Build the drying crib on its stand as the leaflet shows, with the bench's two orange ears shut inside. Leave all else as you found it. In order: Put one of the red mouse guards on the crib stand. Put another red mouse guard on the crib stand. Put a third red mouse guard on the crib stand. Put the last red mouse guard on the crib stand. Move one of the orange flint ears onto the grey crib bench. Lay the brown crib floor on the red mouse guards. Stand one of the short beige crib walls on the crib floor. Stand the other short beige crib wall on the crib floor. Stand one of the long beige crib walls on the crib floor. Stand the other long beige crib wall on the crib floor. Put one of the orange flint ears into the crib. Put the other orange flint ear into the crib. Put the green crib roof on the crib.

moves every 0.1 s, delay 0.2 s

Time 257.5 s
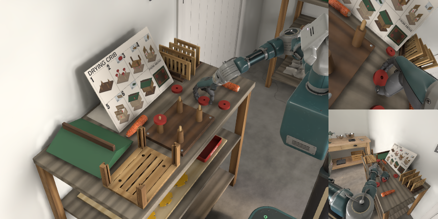C543 R545806596500600500418500557049t515514625i524577625m506578626r490540566l479539560e639744618

Rt501512498i499496499m500495498r500500497l500500497
Rt501512498m500494498r500500497
R500499498t500513498i499493499m500492498r500500497l501500497
R500492498r500500497
R499482497r500500497l501501498
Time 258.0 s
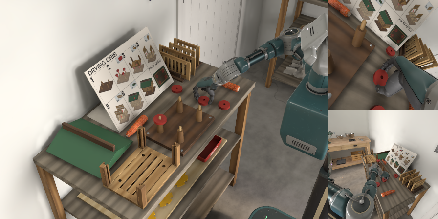C543 R545806596500600500418500557046t516516624i523577625m506578625r490540563l479539557e639744618

R495468489r500500497l500500498
R490459477e480483499
R483454464r500501497l500500498
R478456456
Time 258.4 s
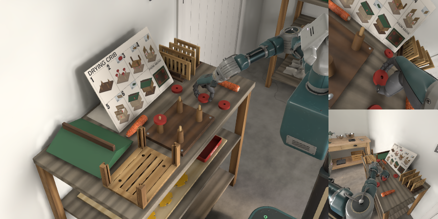C543 R544797594500600500418500557046t515516624i523576625m506578625r490540560l479539554e636740619

R476461449
R476466446r499501499l500501499e448485483
R476472443e444485476
R475478441e445487472
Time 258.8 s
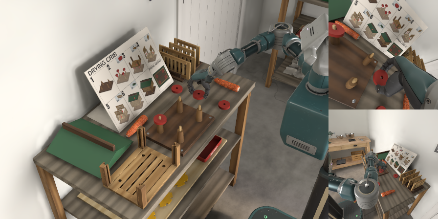C543 R535781576500600500418500557046t515516624i523576625m506578625r491541557l479540552e617734614

R475486439r500501499l500501499e445492466
R475491438
R478497442
R480501448
